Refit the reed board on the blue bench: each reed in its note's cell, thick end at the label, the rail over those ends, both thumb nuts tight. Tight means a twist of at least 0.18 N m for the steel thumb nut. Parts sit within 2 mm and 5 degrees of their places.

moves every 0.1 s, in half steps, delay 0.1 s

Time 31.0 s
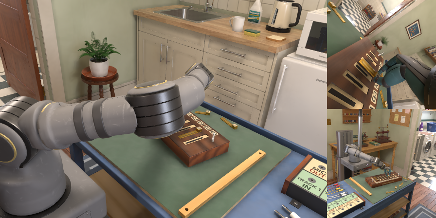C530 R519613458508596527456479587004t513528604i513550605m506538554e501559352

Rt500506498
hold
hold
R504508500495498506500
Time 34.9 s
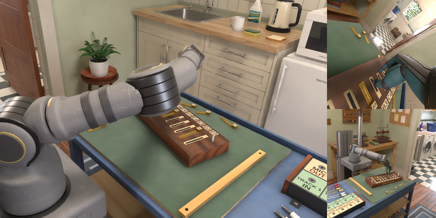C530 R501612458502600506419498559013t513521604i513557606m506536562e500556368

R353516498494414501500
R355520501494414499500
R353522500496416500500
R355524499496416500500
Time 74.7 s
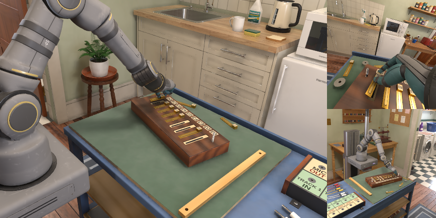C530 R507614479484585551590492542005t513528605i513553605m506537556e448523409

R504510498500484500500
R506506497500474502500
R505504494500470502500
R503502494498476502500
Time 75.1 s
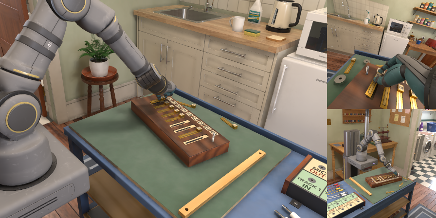C530 R508616478478585549585492552005t513528605i513553605m506537556e452524408

R499502494496484502500
R498502496492494501500
R498504498488502501500
R500504502480508496500
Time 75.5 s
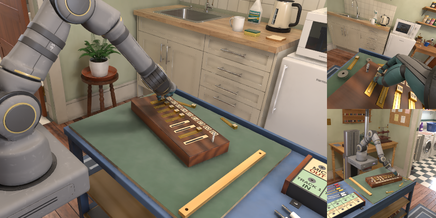C530 R507617477475586544582495557005t514528605i513553605m506537556e453525408

R497502506475512491500
R497500508475512489500t500502499i501497499
Rt500499500i500499500
Ri500501500
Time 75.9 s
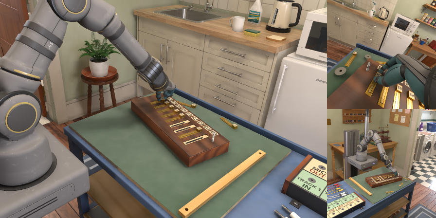C530 R507617478480592535585498553005t514528604i513554605m506537556e451524409

Rt500498500i500502500
Rt500498500i500503500
Rt500497500i500503500
Rt500495500m500500502
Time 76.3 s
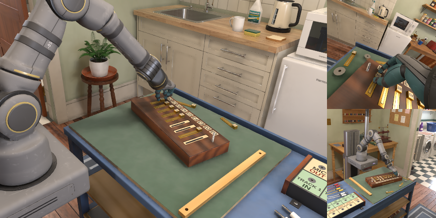C530 R507617478482593533585498552009t513526605i513556605m506537556e450524409

Ri500501500m500499503
Rm500499503
Rm500499503
Rt499499500m500500502
Rm500500502
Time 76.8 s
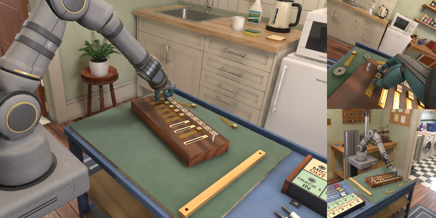C530 R507617478482593533585498552013t513522605i513558605m506536560e450524409

hold
Rm500500502
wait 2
R502482502498500500500
R501464508496498498500
R501442532492492495500
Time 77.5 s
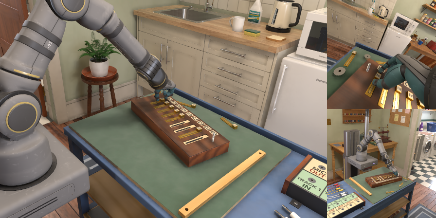C530 R507615479482593532585498552014t513521605i513558605m506536563e449523409

R498436558487484491500
R494450590477476486500
R494476612472472481500
R493508624468470479500
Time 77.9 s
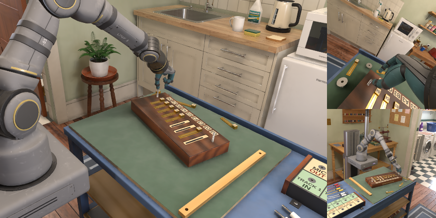C530 R507607488484596524580499560014t513521605i513558605m506536563e444524413

R493530624470468477500
R492548612474470477500
R492558596480474480500
R495558568488482485500
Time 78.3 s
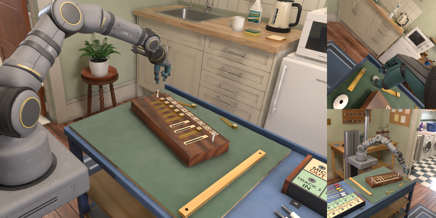C530 R506613509495600503567501574014t513521605i513558605m506536563e441543431

R496552542493490489500
R498534518
R499516506500498498500
hold
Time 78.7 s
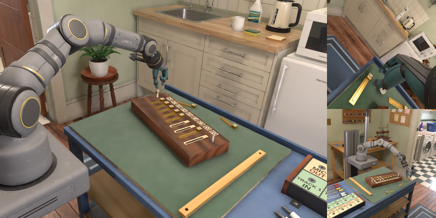C530 R505620514500600500564500577014t513521605i513558605m506536563e442551435

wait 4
R502498498
hold
hold
R498512502
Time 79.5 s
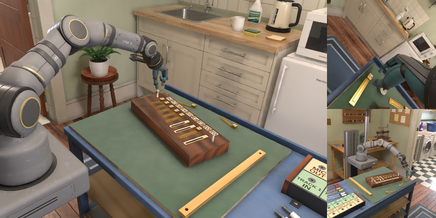C530 R505620514500600500563500577014t513521605i513558605m506536563e442551435

R494524503
R493534505
R493534505
R496528502
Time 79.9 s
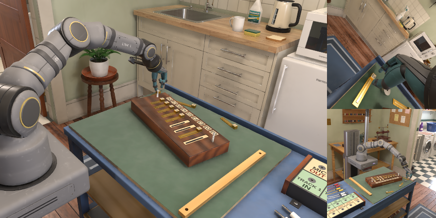C530 R504625515500600500563500577014t513521605i513558605m506536563e442553436

R498520500
R500512498
R502506498
hold
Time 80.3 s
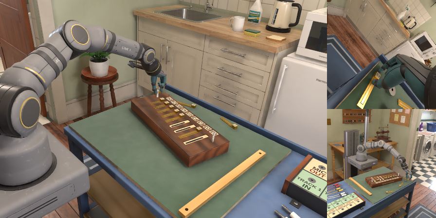C530 R504627515500600500563500577014t513521605i513558605m506536563e442554436

Rt500503500i500497500
Rt500505500i500494500
Rt500505500
Rt500505500i500494500
Rt500505500i501494500
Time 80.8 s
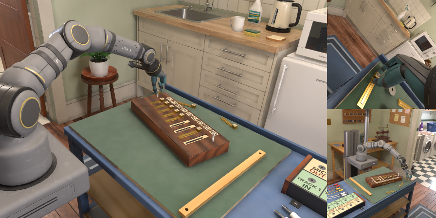C530 R504627515500600500563500577007t513525605i513553606m506536563e442555436

Rt500505500i500499500
Rt500502499i501496499
Rt500506498i501492497m500500498
Rt500507498i501490497m500500497
hold
Rm500500497
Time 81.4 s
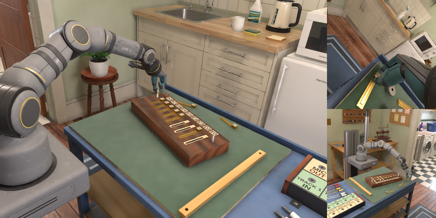C530 R504627515500600500563500577005t513527605i513551606m506536560e442555436

Rm500500497
Rt501507498
Rm500500497
hold
R500490498
R502470496m500501498
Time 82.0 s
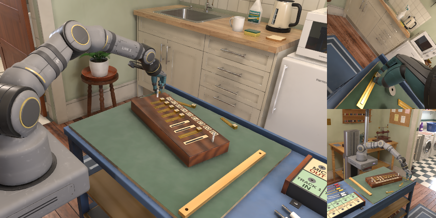C530 R504627515500600500563500577005t513527605i513551606m506536556e442554436

R505442487500502498500
R511414471498504496500
R518398446498506496500e472426475
R527396418497510494500
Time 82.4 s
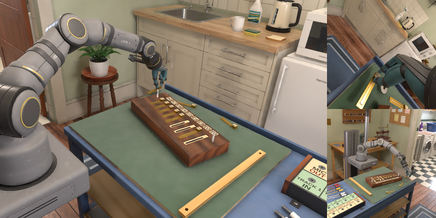C530 R505616511501600499564499576005t513526605i513551606m506537554e440547434

R537410393497512492500
R543428376495514489500
R547450364495514489500
R549466356493516489500
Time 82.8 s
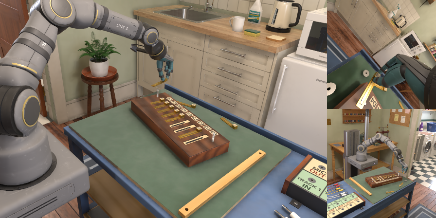C530 R512603493507600498570497572005t513526605i513550606m506537554e436532426

R550482354493516489500
R550496352493518489500
R550508354493518489500
R549522356491518489500
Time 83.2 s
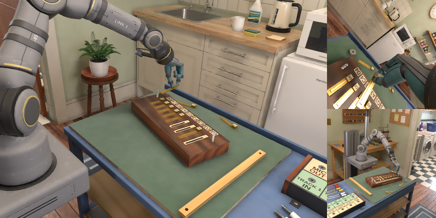C530 R520601469512599494576495565005t513526605i513550606m506537554e435523416

R547534364491516489500
R541546378493514491500
R532552403495510493500
R521554434496508496500
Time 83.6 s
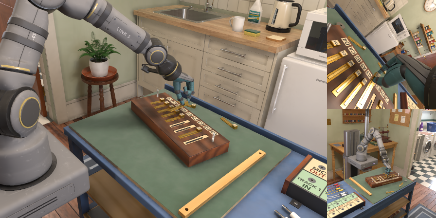C530 R527608449517598489581493559005t513526605i513550606m506537554e440520410

R514542463
R506526485
hold
hold
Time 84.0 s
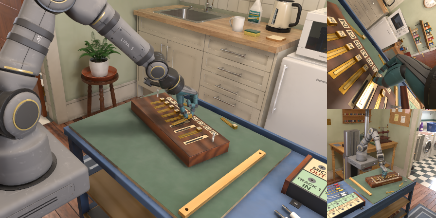C530 R529613444518598487582492557005t513526605i513550606m506537554e444521408

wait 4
R502500500
hold
hold
R500500500
hold
hold
R498506500500498500500
R496512502
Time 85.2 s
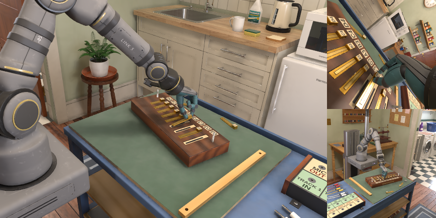C530 R529614444518598488582492557005t513526605i513550606m506537554e444521408

R496514502498506500500
R498512502498516500500
R498508504498520500500
R498502504500520500500
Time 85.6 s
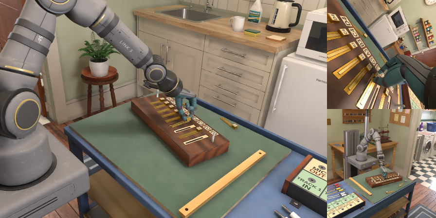C530 R528616445517597486585493552005t513526605i513550606m506537554e442523414

R496500502502514502500
R498500500504508504500
R500504498505502509500
R502506496509498513500
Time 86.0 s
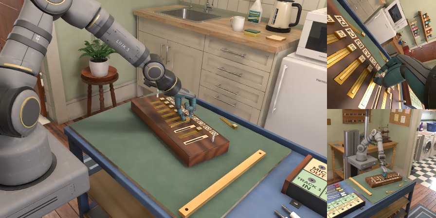C530 R527616445514598486588494547005t512527605i513551606m506537554e439525417

R503506494516494518500
R505504492520490520500t501506498i501494498
R505500494519492514500t500502500i500498500
Rt500499500i500499500
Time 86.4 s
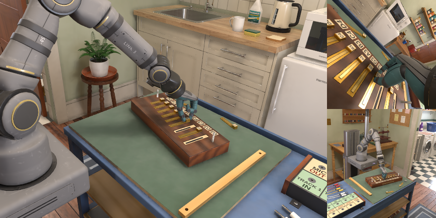C530 R528617444505600495587498550005t512527604i513552606m506537554e448522407

R502498500t500498500i500501500
Rt500498500i500501499
Rt500497500i500502499
Rt500494500i500506500m500500501
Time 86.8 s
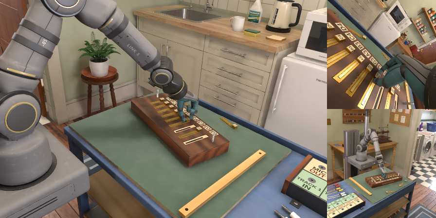C530 R528617444504600498586498551009t512524605i513553605m506537554e450521405

Rt500496500i500505500m500501503
Rm500501504
Rm500500505
Rt501500500m500499503
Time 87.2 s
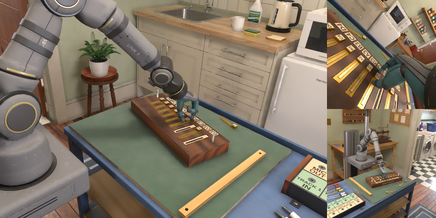C530 R528617444504600498586498551015t512521605i513558605m506538558e450521405

Rm499500502
Ri500499500m499500502
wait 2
R503486508502508502500e481506524
R506472523506518505500m500499501e465512545
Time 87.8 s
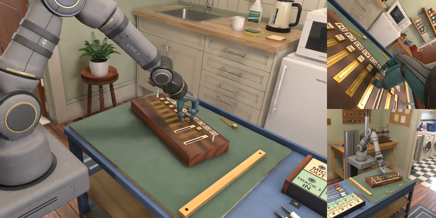C530 R528617444504600498586498550015t513521605i513558606m505537561e450521405

R513466548513538507500e447532581
R519470570519558508500e440558606
R524482593525574507500e436590626
R525492605530584505500
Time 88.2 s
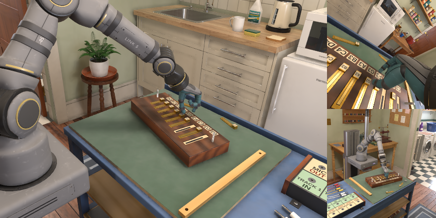C530 R530613452499600505595499530014t513521605i513557605m505536562e443525415

R524504611532588501500
R522514613532590497500
R521528607531586493500
R516540594527576491500
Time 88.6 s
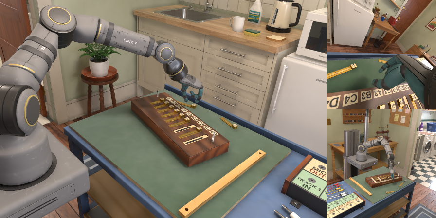C530 R534613471504598521598500481014t513521605i513557605m505536562e435545434

R513548568521558492500
R507548543515538494500
R506534523508522497500
hold
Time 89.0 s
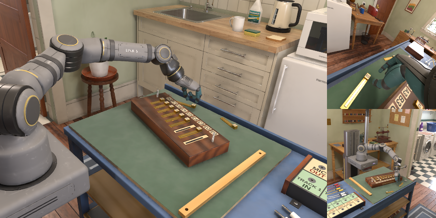C530 R536621483517594528587500450014t513521605i513557605m505536562e437567440

hold
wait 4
R500498498
R502496498
hold
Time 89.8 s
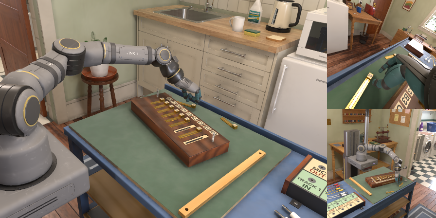C530 R536622483517594529586500449014t513521605i513557605m505536562e438567440

R502498498
hold
hold
R505510507502500498500
R510520515
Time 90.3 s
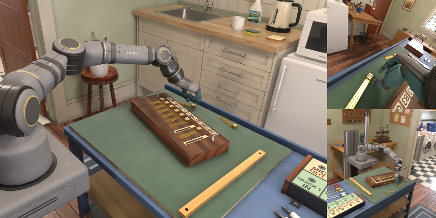C530 R536622483517594529586500449014t513521605i513557605m505536562e438567440

R512528519
R512528517
R509524511
R507518507
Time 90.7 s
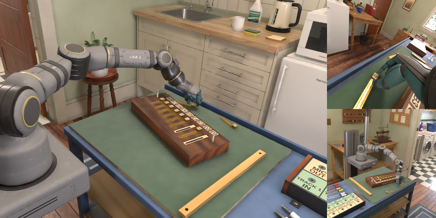C530 R538626486518594529586500449014t513521605i513557605m505536562e442572439

R504512502
hold
hold
Rt500503500i500497500
Rt500505500i500495500
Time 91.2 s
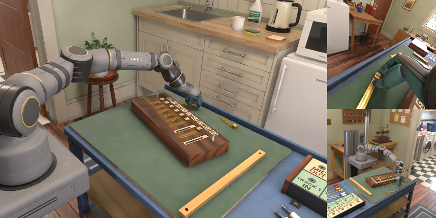C530 R538627487518594530586500449014t513521604i513557606m505536562e443572439

Ri500494500
Rt499505500i500494500
Rt499505500i500494500
Rt499505500i500499500
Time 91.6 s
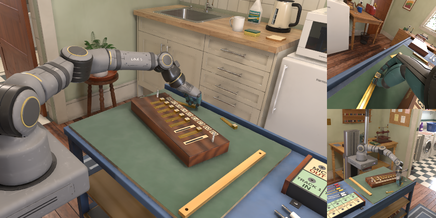C530 R538627487518594530586500449007t514525605i513552606m505536562e443572439

Rt499506499i500500499
Rt499504499i501493498
Rt500507498i502488497m500500498
Rm500500497
Rt500507498
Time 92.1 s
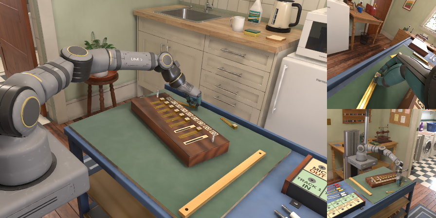C530 R539627487518594530586500449005t514526605i513551606m505536561e443572439

R500502500m500500497
Ri501491497
hold
Rm500500497
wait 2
R500482496500498500500m500501498
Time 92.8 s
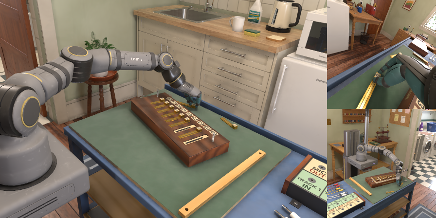C530 R539627487518594530586500449005t514526605i513550606m505537556e443572439

R501460490500494500500
R503428470498484500500t500507498i501492498
R504410446494472501500t500505499i501494499m500500501e464414496
R505410414492458501500m500499502e465384484
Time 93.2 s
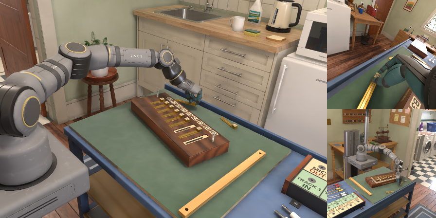C530 R539621485517594530588499453006t513526605i513550606m505538554e440565439

R506422388488446501500i501494498
R508444370486436499500t501507498
R505462362484432498500t501508498i501494498
R505480360484428496500t501509498i501493498
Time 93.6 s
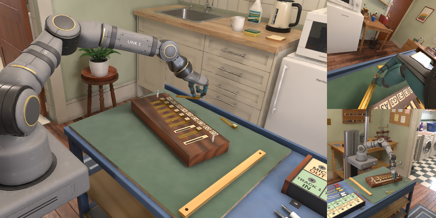C530 R540609470509595529597498477006t513525605i513549606m505537556e438547435

R505488360485428494500t501509497i501492497m500500499
R505496362487426493500
R504498366487426491500t501508498m500501498e569436340
R505508374489430491500i501492498e556468373
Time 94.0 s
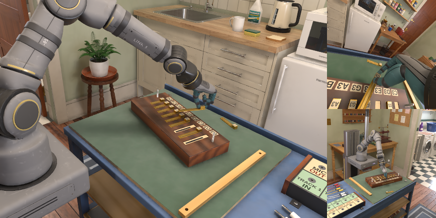C530 R540608444500598522598495521005t513526605i513550606m505537556e453522404

R506520388491438489500e546492412
R505532414495452491500
R504536440497468494500t501506498i501494498
R501526468498482498500i501495499m500499501
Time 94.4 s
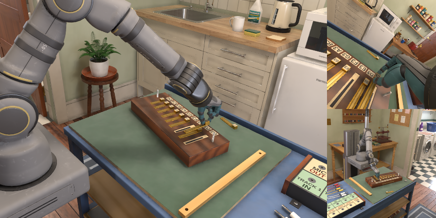C530 R541611426499599517585492552006t513525605i513550606m505538554e459521392

Rm500499502
hold
Rt501506499i501494498m500500502
hold
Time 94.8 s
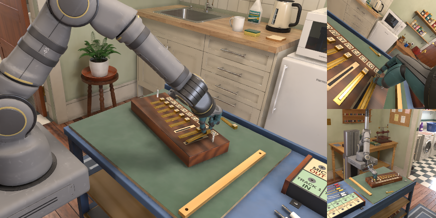C530 R541614424499599517582492556006t514526604i513550606m505537556e461522391

hold
hold
hold
R500502500
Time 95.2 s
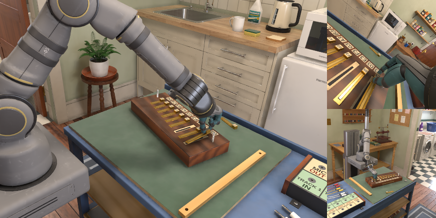C530 R541614424499599516582492556006t514525605i513550606m505537557e461522391

hold
hold
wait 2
R500506500
R500510502498500498500
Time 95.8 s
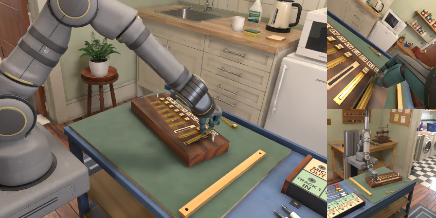C530 R541614424499599516582492556006t514525605i513550606m505537557e461522391

R500512502498506498500
R498508502498514500500
R496504502500518500500
R494502503500518502500
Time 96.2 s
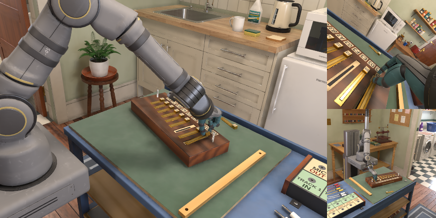C530 R541616424500599516584492553006t514525605i513550606m505537557e461522391

R496502504502512502500
R496504502501506506500
R500504498505500509500
R502504498509498513500
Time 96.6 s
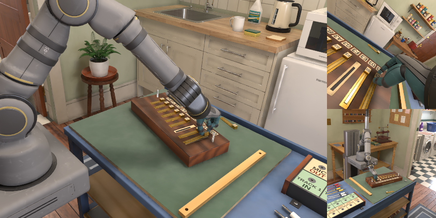C530 R540616424499599516588493547006t513526605i513550606m505537557e460522392

R504506496516494518500
R507506495522492520500t501504499i500495499
Rt500501500i500498500
R504502496511496509500t500499500i500501500
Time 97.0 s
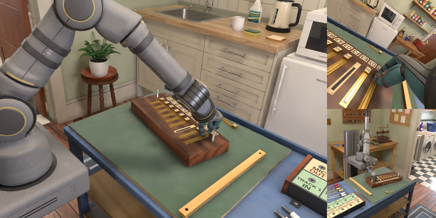C530 R540617424489596525587497550006t514526605i513551606m505537557e463524392

Rt500499500
Rt500498500i500502500
Rt500498500i500503500
Rt500495500i500507500m500500501
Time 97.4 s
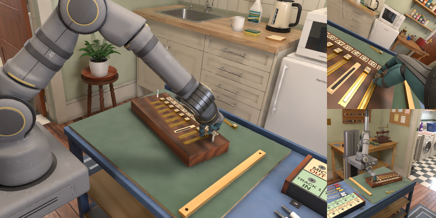C530 R541617424486595528586498551009t513523605i513553606m505537557e465525391

Rt500497499i500506499m500499503
hold
Ri500501499m500499503
Rt499501500i499500500m500500502
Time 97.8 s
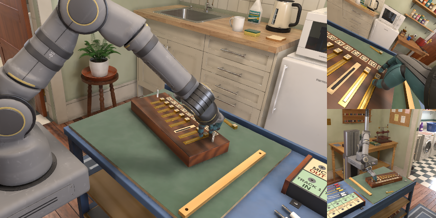C530 R541617424486595528586498550014t513521604i513558606m505536561e465525391

hold
Rm500501501
Ri500499500
hold
Rm500500501
hold
R502490502500506500500
R507474507502514500500
R516466518506532503500
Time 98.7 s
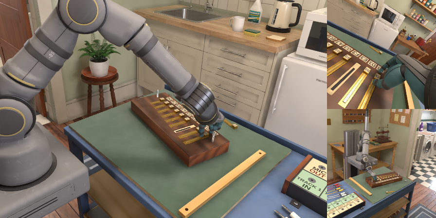C530 R541616424487595528588498548013t512521604i513558606m505536562e464524391

R529472529512556505500
R540486542517578506500
R547500549522596504500
R550514556522604500500e496518556
